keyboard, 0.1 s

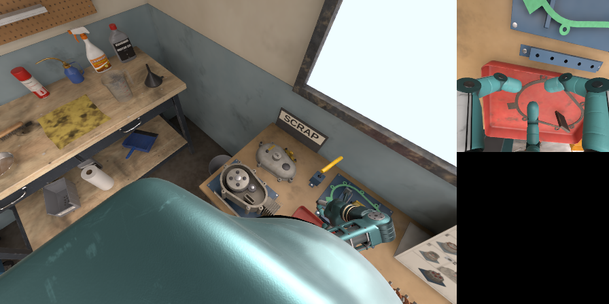R 393 783 152, 3 100 0, 45 -2 -89, 37, tips 0 -27 136, 24 14 136, -23 13 136. Base. Camera 864, 0 86 52, 100 0 0

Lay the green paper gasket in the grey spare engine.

> x1 B 4 0 0.0
